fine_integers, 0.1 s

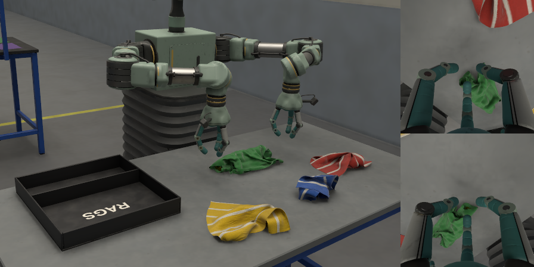R 499 -162 100, 0 1 -100, -100 -1 0, 38, tips 0 -27 146, 23 14 147, -23 13 147. L 495 168 99, 0 0 -100, 100 1 0, 39, tips 0 28 147, 24 -13 146, -24 -14 147. Base. Camera 1580 -1029 655, -75 56 -34, 59 81 4
49885,-16187,10018,-22289,22081,108,3803,0,-2700,14649,2328,1364,14683,-2349,1347,14684,49539,16785,9903,-22064,-22325,-19,3863,0,2757,14699,2362,-1321,14640,-2369,-1360,14711,0,0,0

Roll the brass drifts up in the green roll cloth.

50095,-15580,9636,-22299,22048,115,3815,0,-2706,14653,2354,1393,14694,-2325,1391,14699,49846,16410,9473,-22083,-22342,32,3852,0,2721,14741,2379,-1318,14634,-2352,-1363,14716,0,10,4
